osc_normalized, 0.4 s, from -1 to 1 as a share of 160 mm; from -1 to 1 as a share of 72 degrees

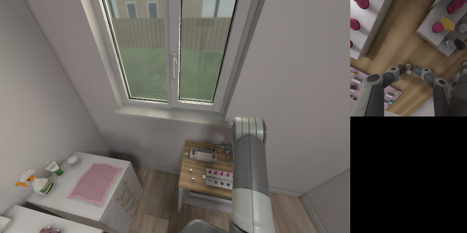R 676 -29 38, 4 4 -100, 74 67 6, 21, tips 0 -23 176, 30 124 157, 0 21 178, -30 125 157. Base. Camera 22 187 891, 74 28 -62, 35 -94 0

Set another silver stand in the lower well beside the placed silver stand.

[-0.004, 0.002, -0.017, 0.000, 0.000, 0.000, 0.88, 0.000, 0.025, 0.000, 0.000, 0.000, 0.000, 0.000, -0.027, 0.000, 0.000, 0.000, 0.000, 0.000, 0.000, 0.000]
